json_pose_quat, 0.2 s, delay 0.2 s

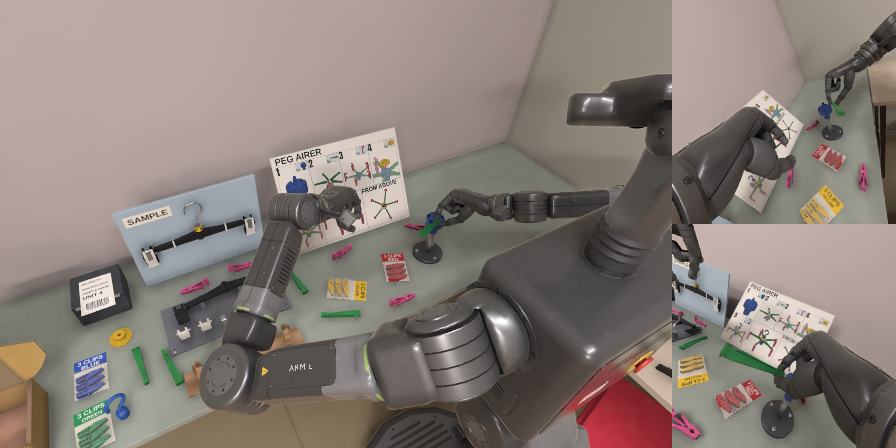R 413 -142 993, 31 43 -85, 91 13 40, 0, tips 15 37 124, 17 56 125, 6 45 63, -10 43 56, -22 42 51. L 437 109 1073, 1 -43 -90, -58 73 -35, 9, tips 15 -29 124, 15 -64 125, 6 -44 74, -10 -40 66, -22 -39 60. Base. Camera -151 476 1709, 64 -35 -68, -46 -89 1
{"right": {"position": [0.413, -0.142, 0.993], "rotation": [0.015, -0.598, -0.752, -0.277], "gripper": 0.000, "thumb": [0.015, 0.037, 0.124], "index": [0.017, 0.056, 0.125], "middle": [0.006, 0.045, 0.063], "ring": [-0.010, 0.043, 0.056], "little": [-0.022, 0.042, 0.051]}, "left": {"position": [0.437, 0.109, 1.073], "rotation": [0.063, 0.300, -0.928, 0.210], "gripper": 0.009, "thumb": [0.015, -0.029, 0.124], "index": [0.015, -0.064, 0.125], "middle": [0.006, -0.044, 0.074], "ring": [-0.010, -0.040, 0.066], "little": [-0.022, -0.039, 0.060]}, "base": [0.000, 0.000, 0.000]}

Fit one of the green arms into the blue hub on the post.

{"right": {"position": [0.439, -0.097, 1.034], "rotation": [0.053, -0.492, -0.784, -0.376], "thumb": [0.018, 0.052, 0.119], "index": [0.019, 0.041, 0.119], "ring": [-0.010, 0.043, 0.055]}, "left": {"position": [0.433, 0.049, 1.101], "rotation": [0.131, 0.160, -0.950, 0.232], "gripper": 0.010, "index": [0.015, -0.065, 0.125], "ring": [-0.010, -0.040, 0.065], "little": [-0.021, -0.039, 0.059]}}
